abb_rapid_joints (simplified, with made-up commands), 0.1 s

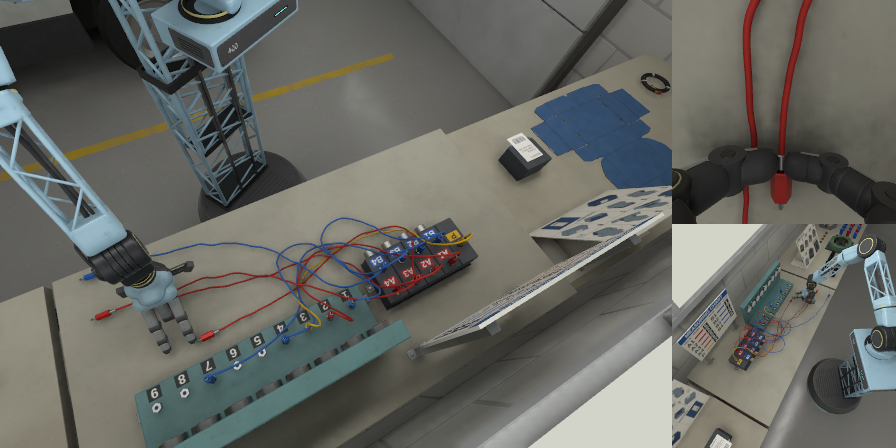R joints 88 67 32 97 -66 33 17, 358 -630 8, 2 -8 -100, 85 -52 6, 3, tips 0 -17 159, 30 124 157, 0 10 160, -30 121 160. Torso joints 724. Base. Camera 796 -588 907, -19 40 -89, 84 54 6
MoveAbsJ [87.9,66.7,32.3,96.8,-65.9,32.6,16.9], v10, fine, tool0;
g_MoveTo 3.3;
Set_thumb [0.0,-17.1,158.6];
Set_index [30.3,124.3,157.4];
Set_middle [0.0,9.5,159.5];
Set_ring [-30.3,121.4,160.0];
Set_torso [724.0];
Set_base [0.0,0.0,0.0];

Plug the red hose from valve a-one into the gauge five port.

MoveAbsJ [88.0,66.5,32.4,96.9,-65.8,32.6,16.9], v10, fine, tool0;
g_MoveTo 0.0;
Set_thumb [0.0,5.1,143.5];
Set_index [30.3,116.1,164.0];
Set_middle [0.0,-21.1,135.5];
Set_ring [-30.3,115.7,164.2];
